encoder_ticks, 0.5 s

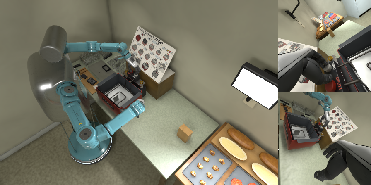R joints 76 91 -67 103 115 -66 -41, 400 -420 1133, 0 1 -100, 64 76 0, 58, tips 15 10 124, 21 84 125, 4 83 125. L joints 68 14 -59 77 62 -67 -5, 552 -10 1049, 1 -2 -100, -55 84 -2, 32, tips 15 -23 124, 21 -70 125, 4 -70 124. Torso joints 397. Base. Camera 123 -1000 2139, 27 56 -78, 90 -44 -1
2913,3080,1289,3221,3360,1294,1578,58,15,10,124,21,84,125,4,83,125,2824,2206,1372,2925,2758,1282,1993,32,15,-23,124,21,-70,125,4,-70,124,397,0,0,2048

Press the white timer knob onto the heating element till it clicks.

2913,3075,1290,3215,3358,1291,1578,59,15,10,124,21,83,125,4,83,125,2811,2201,1364,2905,2753,1291,1981,36,15,-23,124,21,-73,126,4,-73,126,396,0,0,2048
